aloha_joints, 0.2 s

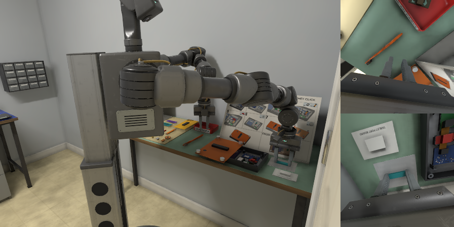R joints 85 -9 -119 32 -69 21 91, 649 -73 814, 0 0 -100, -71 70 0, 43. L joints 99 34 -114 133 -71 -7 84, 385 231 882, 0 0 -100, 98 -20 0, 24. Torso joints 722. Base. Camera 83 -805 1299, 11 95 -30, 99 -13 -4
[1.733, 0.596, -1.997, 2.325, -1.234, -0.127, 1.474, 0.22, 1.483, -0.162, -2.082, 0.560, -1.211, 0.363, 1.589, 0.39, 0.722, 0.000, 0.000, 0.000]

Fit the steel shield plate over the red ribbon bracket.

[1.733, 0.596, -1.998, 2.326, -1.234, -0.127, 1.475, 0.22, 1.500, -0.147, -2.059, 0.592, -1.225, 0.346, 1.596, 0.31, 0.722, 0.000, 0.000, 0.000]
